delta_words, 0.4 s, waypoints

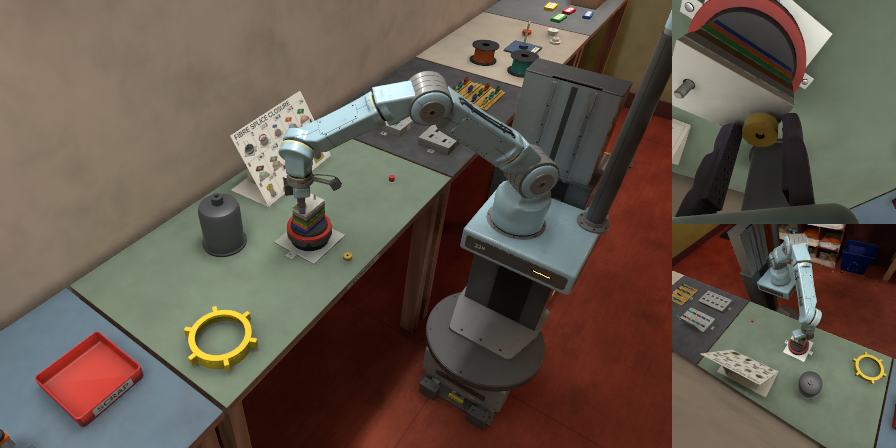R -89 890 1082, 0 100 0, 17 0 -99, 35. Camera 1040, 0 66 75, 100 0 0

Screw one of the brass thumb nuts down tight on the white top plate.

R right 12 away 8 ccw 52
